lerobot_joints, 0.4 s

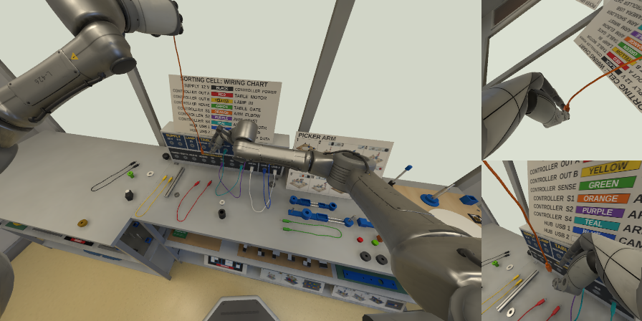R joints 63 28 -67 92 38 -45 94, 714 116 1025, -6 64 -77, 100 10 0, 17, tips 15 27 134, 16 74 136, 7 47 81, -11 43 72. L joints 71 62 -39 115 43 -46 -35, 746 175 1457, 99 10 -10, -10 100 0, 0, tips 17 -40 135, 17 -61 136, 7 -49 68, -12 -46 60. Torso joints 797. Base. Camera 140 -1 1500, 72 -3 -70, -3 -100 0
{"right_j1.pos": 62.8, "right_j2.pos": 28.4, "right_j3.pos": -67.4, "right_j4.pos": 92.3, "right_j5.pos": 38.0, "right_j6.pos": -44.6, "right_j7.pos": 93.6, "right_grip.pos": 17, "right_thumb_x.pos": 14.7, "right_thumb_y.pos": 27.2, "right_thumb_z.pos": 134.0, "right_index_x.pos": 16.1, "right_index_y.pos": 74.4, "right_index_z.pos": 135.7, "right_middle_x.pos": 7.0, "right_middle_y.pos": 46.9, "right_middle_z.pos": 80.6, "right_ring_x.pos": -11.0, "right_ring_y.pos": 43.1, "right_ring_z.pos": 71.6, "left_j1.pos": 71.2, "left_j2.pos": 62.0, "left_j3.pos": -39.0, "left_j4.pos": 115.2, "left_j5.pos": 42.9, "left_j6.pos": -46.3, "left_j7.pos": -35.2, "left_grip.pos": 0, "left_thumb_x.pos": 16.8, "left_thumb_y.pos": -40.4, "left_thumb_z.pos": 134.5, "left_index_x.pos": 17.4, "left_index_y.pos": -60.7, "left_index_z.pos": 136.1, "left_middle_x.pos": 7.0, "left_middle_y.pos": -48.6, "left_middle_z.pos": 68.0, "left_ring_x.pos": -11.6, "left_ring_y.pos": -46.5, "left_ring_z.pos": 59.9, "t1.pos": 797.3, "forward.pos": 0.0, "left.pos": 0.0, "turn_left.pos": 0.0}

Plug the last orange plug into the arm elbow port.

{"right_j1.pos": 63.5, "right_j2.pos": 27.3, "right_j3.pos": -68.6, "right_j4.pos": 90.1, "right_j5.pos": 37.1, "right_j6.pos": -43.3, "right_j7.pos": 94.4, "right_grip.pos": 17, "right_thumb_x.pos": 14.9, "right_thumb_y.pos": 27.0, "right_thumb_z.pos": 134.1, "right_index_x.pos": 16.2, "right_index_y.pos": 74.9, "right_index_z.pos": 135.4, "right_middle_x.pos": 6.9, "right_middle_y.pos": 47.7, "right_middle_z.pos": 80.3, "right_ring_x.pos": -11.0, "right_ring_y.pos": 43.4, "right_ring_z.pos": 71.8, "left_j1.pos": 72.9, "left_j2.pos": 61.0, "left_j3.pos": -39.1, "left_j4.pos": 113.6, "left_j5.pos": 42.7, "left_j6.pos": -46.3, "left_j7.pos": -35.7, "left_grip.pos": 0, "left_thumb_x.pos": 20.3, "left_thumb_y.pos": -63.3, "left_thumb_z.pos": 125.5, "left_index_x.pos": 21.8, "left_index_y.pos": -36.7, "left_index_z.pos": 125.6, "left_middle_x.pos": 7.0, "left_middle_y.pos": -48.6, "left_middle_z.pos": 67.0, "left_ring_x.pos": -11.6, "left_ring_y.pos": -46.4, "left_ring_z.pos": 59.8, "t1.pos": 797.2, "forward.pos": -0.1, "left.pos": 0.0, "turn_left.pos": 0.0}
